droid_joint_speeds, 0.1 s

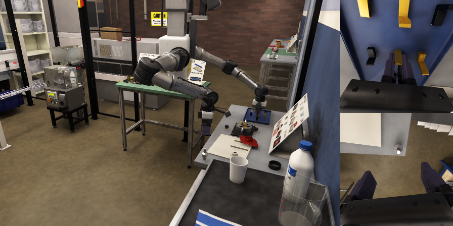R joints 73 106 -100 131 76 -67 28, 246 -493 187, 0 0 -100, 0 -100 0, 94. L joints 66 23 -95 63 76 -68 -63, 603 164 29, 0 0 -100, 96 -29 0, 11. Torso joints 468. Camera 276 -1651 746, -17 91 -39, 98 19 1

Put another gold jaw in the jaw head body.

[0.00, -0.01, 0.00, 0.00, -0.01, 0.01, 0.02, 0.00, 0.17, 0.18, 0.05, 0.40, 0.01, -0.21, 0.18, 1.00, 0.001]
